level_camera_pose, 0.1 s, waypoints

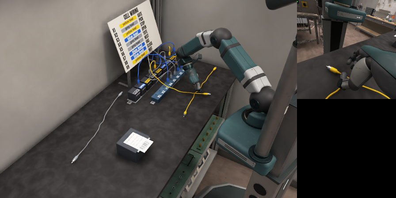R 300 986 1296, 47 88 -2, -4 0 -100, 17, tips 17 25 107, 17 69 108, 6 43 74. Base. Camera 1027, 0 63 77, 100 0 0
R575746574547588498496500400017t500500500i500500500m500500500 B500500500

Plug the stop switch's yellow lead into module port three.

R580750573547588498496500400017
